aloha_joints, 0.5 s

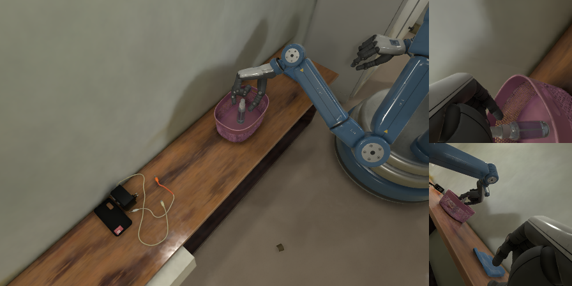R joints 3 26 -70 137 -10 -39 16, 317 202 88, 35 54 -77, 30 71 64, 12, tips 21 43 176, 31 90 178, 2 62 106, -14 57 94, -30 55 84. L joints -27 32 48 126 8 -87 -1, 330 815 118, -31 48 -82, -83 -56 -1, 32, tips 21 -30 177, 22 -104 178, 9 -62 104, -14 -57 93, -30 -56 83. Torso joints 16. Camera -334 1273 1038, 49 -24 -84, -45 -89 -1
[-0.464, 0.560, 0.838, 2.191, 0.138, -1.524, -0.012, 0.23, 0.021, -0.030, 0.177, 0.022, -0.104, 0.178, 0.009, -0.062, 0.104, -0.014, -0.057, 0.093, -0.030, -0.056, 0.083, 0.056, 0.446, -1.214, 2.386, -0.177, -0.680, 0.288, 0.09, 0.021, 0.043, 0.176, 0.031, 0.090, 0.178, 0.002, 0.062, 0.106, -0.014, 0.057, 0.094, -0.030, 0.055, 0.084, 0.016]

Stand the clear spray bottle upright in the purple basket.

[-0.457, 0.574, 0.847, 2.201, 0.150, -1.548, -0.016, 0.23, 0.021, -0.029, 0.176, 0.022, -0.104, 0.178, 0.009, -0.062, 0.105, -0.015, -0.057, 0.094, -0.030, -0.055, 0.085, 0.056, 0.446, -1.214, 2.386, -0.177, -0.680, 0.288, 0.08, 0.021, 0.043, 0.176, 0.030, 0.090, 0.178, 0.001, 0.062, 0.105, -0.015, 0.057, 0.094, -0.030, 0.056, 0.084, 0.016]
